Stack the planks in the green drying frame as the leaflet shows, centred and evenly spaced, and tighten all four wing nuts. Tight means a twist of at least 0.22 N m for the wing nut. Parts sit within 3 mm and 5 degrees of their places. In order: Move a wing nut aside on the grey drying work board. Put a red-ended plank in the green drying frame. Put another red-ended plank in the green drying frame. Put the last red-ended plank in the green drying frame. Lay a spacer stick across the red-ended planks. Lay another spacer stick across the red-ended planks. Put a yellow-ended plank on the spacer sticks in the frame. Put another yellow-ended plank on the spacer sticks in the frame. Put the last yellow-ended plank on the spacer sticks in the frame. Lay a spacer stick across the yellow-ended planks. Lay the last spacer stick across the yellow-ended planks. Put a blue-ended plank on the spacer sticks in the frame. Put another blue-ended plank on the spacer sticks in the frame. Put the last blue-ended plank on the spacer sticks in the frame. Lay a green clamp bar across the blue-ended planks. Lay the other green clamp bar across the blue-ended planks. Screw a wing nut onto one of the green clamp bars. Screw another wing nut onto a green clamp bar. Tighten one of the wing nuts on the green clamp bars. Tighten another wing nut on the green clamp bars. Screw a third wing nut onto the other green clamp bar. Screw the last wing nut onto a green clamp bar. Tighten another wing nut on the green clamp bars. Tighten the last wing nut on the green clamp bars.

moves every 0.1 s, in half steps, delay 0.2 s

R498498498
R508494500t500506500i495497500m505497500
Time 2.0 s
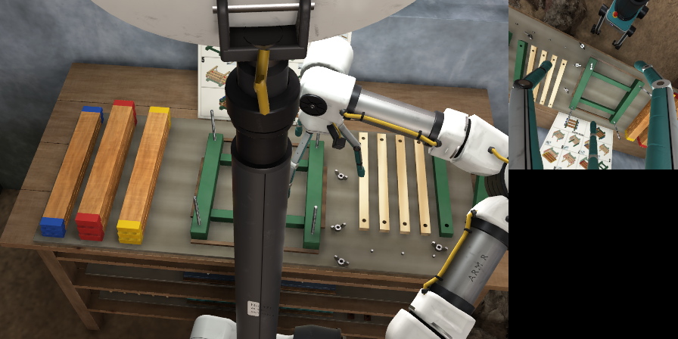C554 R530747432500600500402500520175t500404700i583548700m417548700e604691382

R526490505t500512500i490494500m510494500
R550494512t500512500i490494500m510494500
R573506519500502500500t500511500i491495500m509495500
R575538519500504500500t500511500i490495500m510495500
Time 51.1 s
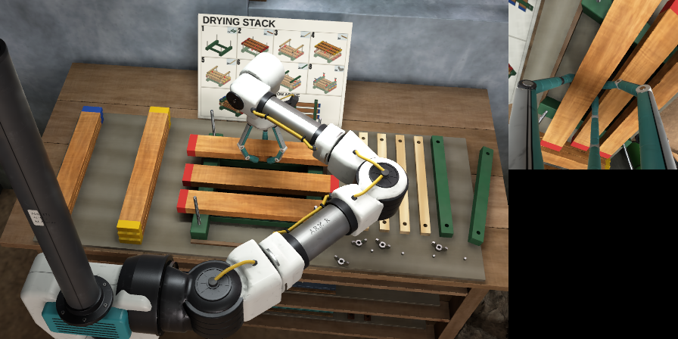C554 R503804483500600499489499401047t500453699i517514697m484514697e557735408

hold
hold
hold
hold
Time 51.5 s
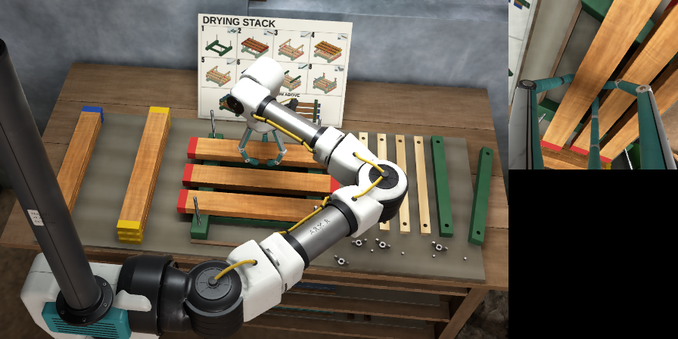C554 R503806483500600500489500401047t500453699i517514697m484514697e557736408

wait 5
R496502497
R497508496
R497512496m500474495
R498510498
R498508498
R498504498
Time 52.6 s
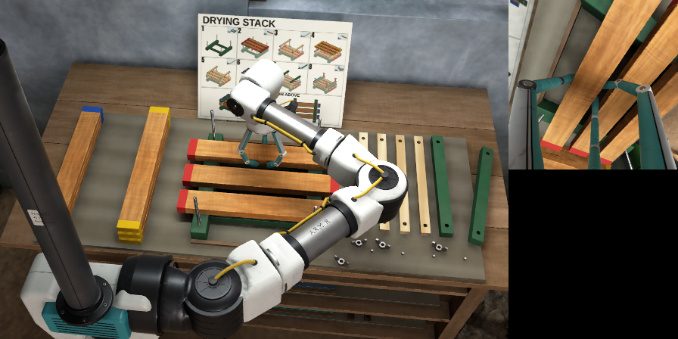C554 R503808482500600500489500401047t500453699i517514697m484514697e557737408

R498500498
hold
hold
Rt500521496i497491498m502490498
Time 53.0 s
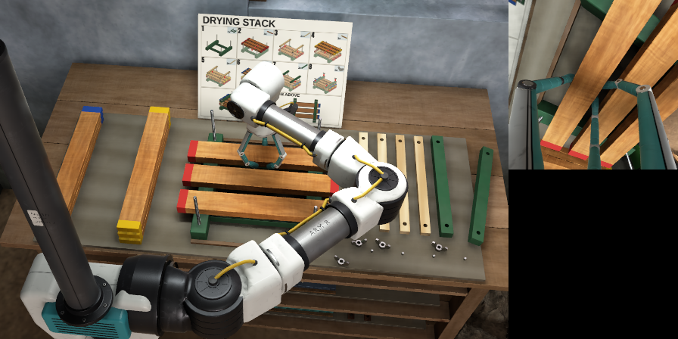C554 R503809483500600500489500401047t500453699i516514697m484514697e557738408

R498496498500498500500t500499500i500500501m500500501
Ri501500500m499500500
R498494498t500499500i502500500m498500500
R498492498t500499500i503500500m497500500
R498484500t500498500i504501500m497501500
R498470498t500492500i516506501m485506501
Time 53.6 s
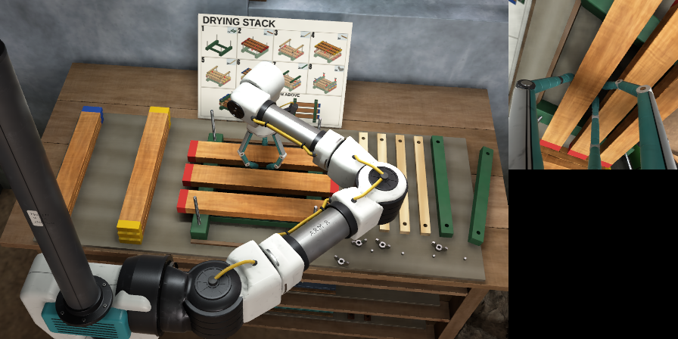C554 R503809482500600500490500401051t500450699i517516697m483516697e557738408

R496458499t500489501i528511502m475510502
R496456497t500493501i521508502
R496462497t500499500m488504501
R498476498t500504500
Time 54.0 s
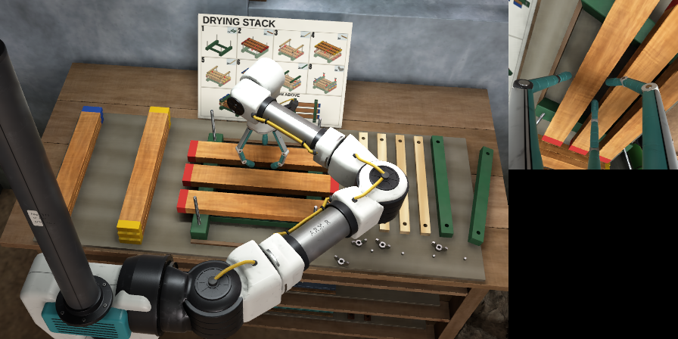C554 R503805482500600500490500401077t500442699i533522698m468521698e557737408

Rt500504500
R498494498t500504500
Rt500504500
Rt500505500
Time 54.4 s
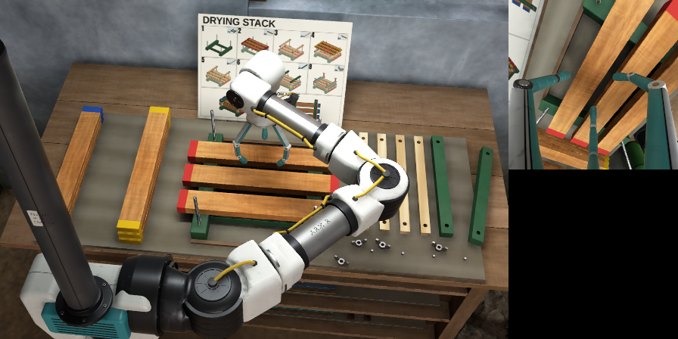C554 R503801482500600500490500400092t500443699i543526699m457525699e557735408

R498494498500502500500t500502500i498498500m502498500
R504478499500506500500t500506500i493495500m507496500
R517460496500514500500t500511500i490493500m510494500
R545446494500534500500t500512500i490494500m510494500
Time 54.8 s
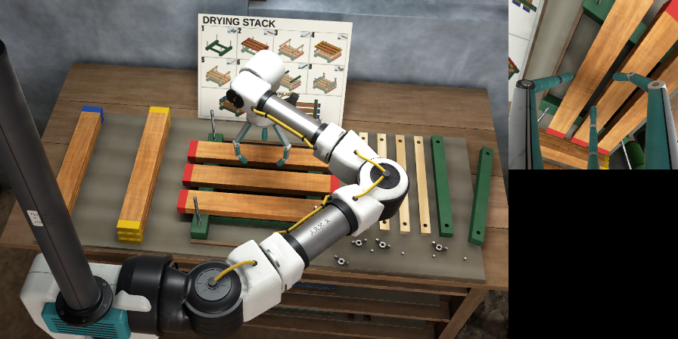C554 R503800482500600500490500401088t500448699i543526699m457525699e557735408

R574444490500556500500t500512500i490494500m510494500e525474463
R605454488500574500500t500511500i496498500m504498500
R621466486500584500500t500505500i496498500m504498500
R629480483500588500500
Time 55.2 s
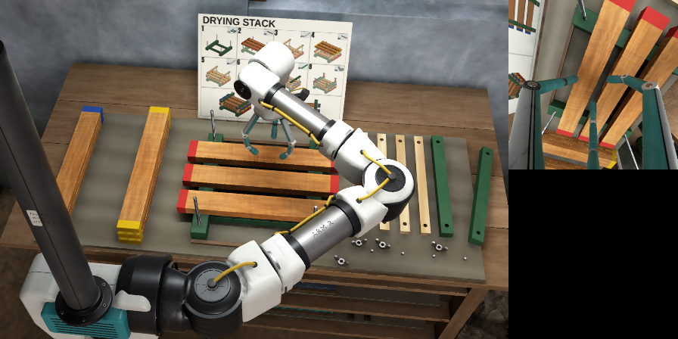C554 R510793482500600500472500404061t500461699i531518699m469518699e559732405

R631488483498588498500t500505499i491495499m509495499
R631498483498588498500t500502500i499499500m501499500
R629508485500588498500t500505499i496498499m505497499e522502453
R627522485500588498500t500498501i504502501m497502501e521504452
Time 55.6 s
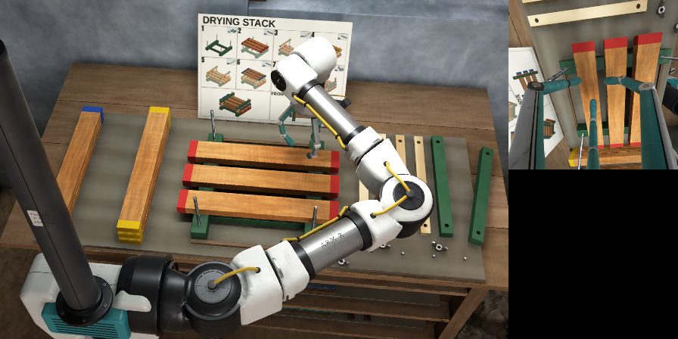C554 R532789479499600500428500431049t500468699i526515699m473515699e565730394

R621538484500586498500
R605560486500580498500i503502501
R586580489500568498500
R558586492500544498500
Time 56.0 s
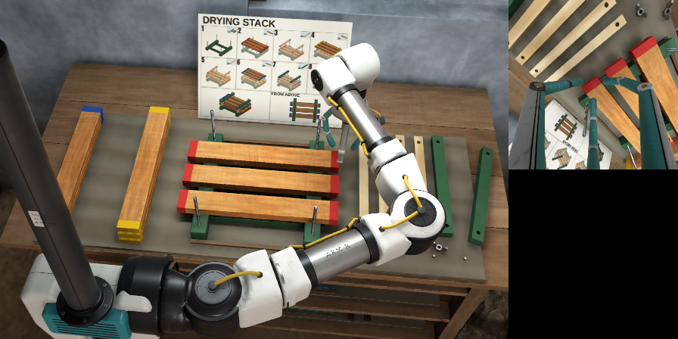C554 R556792477500600500402500479048t500469700i526515699m474515700e569731386

R531582494
R511564495
R503544496
R498522498502500500500
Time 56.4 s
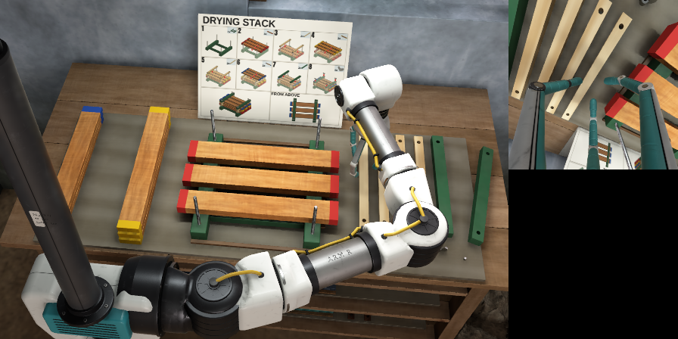C554 R568807476500600499401500510049t500468700i527516700m473515700e570735383

hold
hold
hold
hold
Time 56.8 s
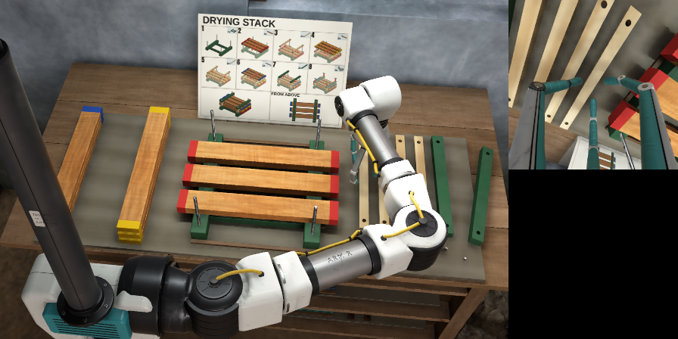C554 R569814475500600500401500510049t500468700i527516700m473515700e570737383

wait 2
R498506500
R498516500
R498524500
R498526500
R496520499
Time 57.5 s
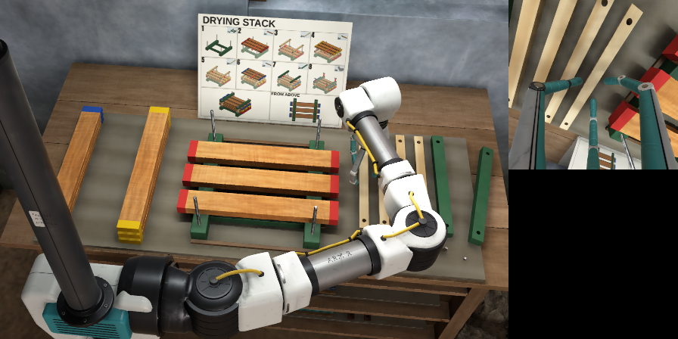C554 R569815476500600500401500510050t500468700i527516700m473515700e570738383

R496514499
R496506499
hold
hold
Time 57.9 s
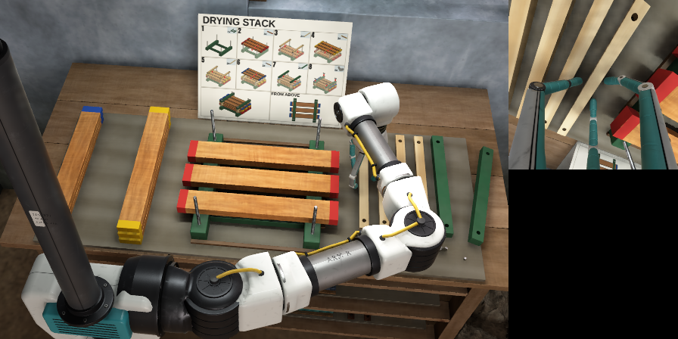C554 R569819476500600500401500510049t500468700i527516700m473515700e570739383

hold
Rt500507500i495497500m506497500
Rt500512500i490494500m510494500
Rt500513500i489494500m511493500
Rt500503499i497498499m503498499
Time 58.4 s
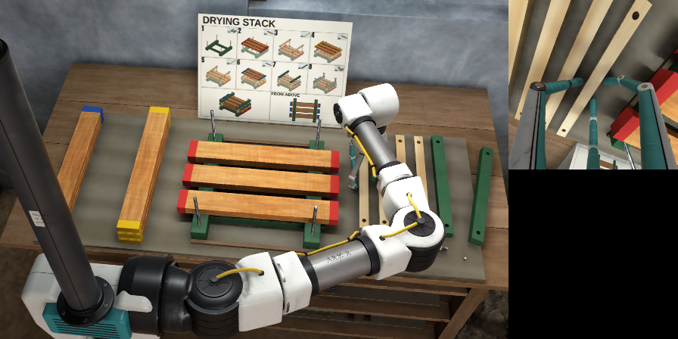C554 R569820476500600500401500510043t500472700i525514700m476514700e570739383

Rt500505497i496497497m505496497
Rt500510496i492493496m509493495
Rt500511497i490492497m511492496
Rt500512497m509492497
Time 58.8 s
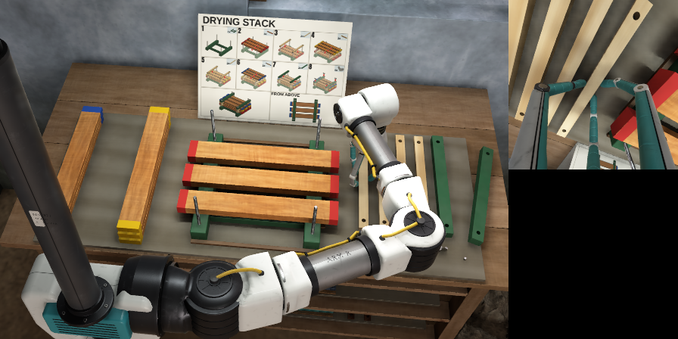C554 R569820476500600500401500510029t500478699i518511698m483511699e570739383

Rt500513497i496493498m505491498
Rt500512497i499492499m501491499
hold
hold
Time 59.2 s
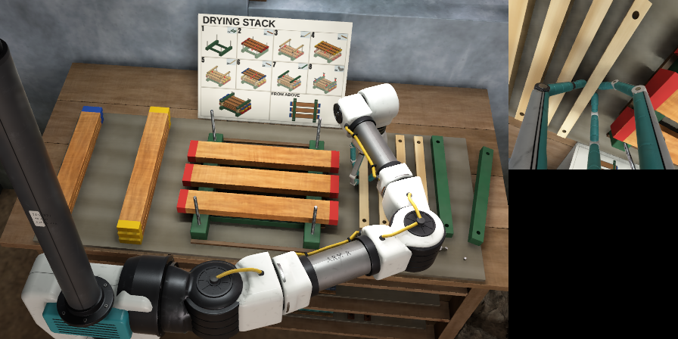C554 R568820476500600500401500510022t500478699i512510698m489510697e570739383

R498482498i500491498m500490498e499490504
R496464497
R494436497
R490412497i501491499m499490499
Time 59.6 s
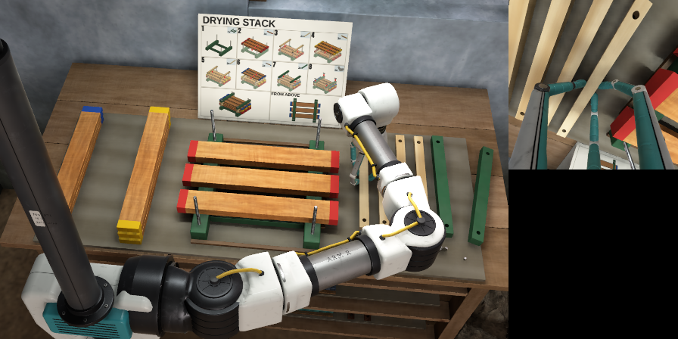C554 R569819476500600500401500510022t500478699i513510698m488509698e570739383

R480390497
R468378498i502491499
R450376497
R436380495e494466515
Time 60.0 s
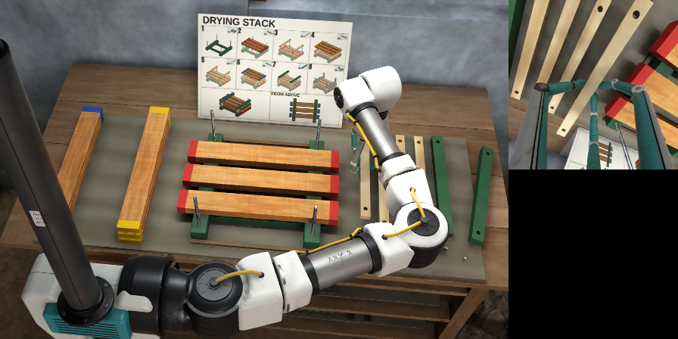C554 R567803476500600501401500510023t500477699i513509697m488509698e570735383

R416394493i493495497m507494497e491466519
R402406493
R388424493
R380438492
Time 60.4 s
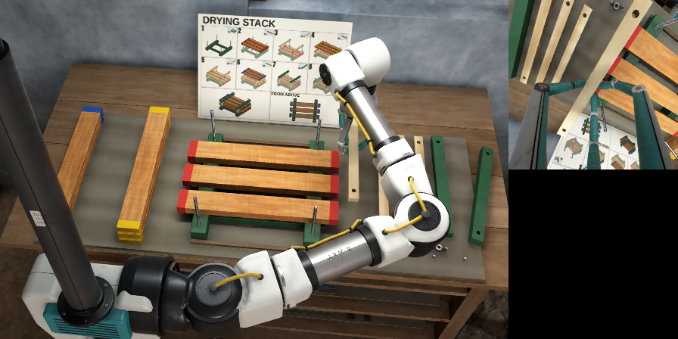C554 R555783475500600501401500510022t500477699i512510697m489509698e570729385

R374454493
R370464493e481482538
R366478490
R366486492
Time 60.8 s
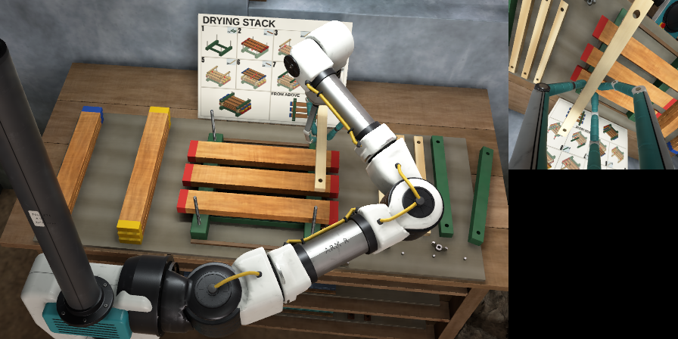C554 R534773474500600501401500510021t500478699i511510697m490510697e567725391

R364492492
R364496492i496493499
R364498490e462488555
R366500492e458486557
